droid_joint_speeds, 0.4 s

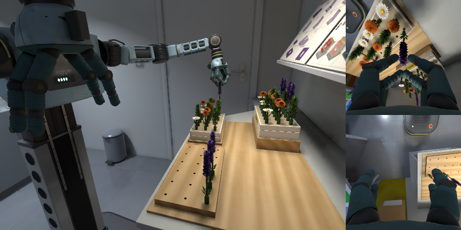R joints 138 55 -124 107 -64 90 135, 438 -250 347, 0 0 -100, 0 100 0, 112, tips 19 -66 131, 19 66 131, -19 66 131, -19 -66 131. L joints 78 71 -64 53 93 -89 -148, 512 572 253, 23 -19 -95, 64 77 0, 16, tips 18 16 130, 19 -17 130, -19 -6 127, -19 6 127. Torso joints 728. Base. Camera 685 -422 413, -41 85 -32, 91 42 -6

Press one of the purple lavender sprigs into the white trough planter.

[0.00, 0.00, 0.00, 0.00, 0.00, 0.00, 0.00, 0.00, 0.000, 0.000, 0.000, 0.000, 0.000, 0.000, 0.000, 0.000, 0.000, 0.000, 0.000, 0.000, -0.10, 0.01, 0.00, 0.01, 0.03, 0.09, -0.02, 0.99, 0.000, 0.000, 0.000, 0.000, 0.000, 0.000, 0.000, 0.000, 0.000, 0.000, 0.000, 0.000, 0.000, 0.000, 0.000, 0.000]
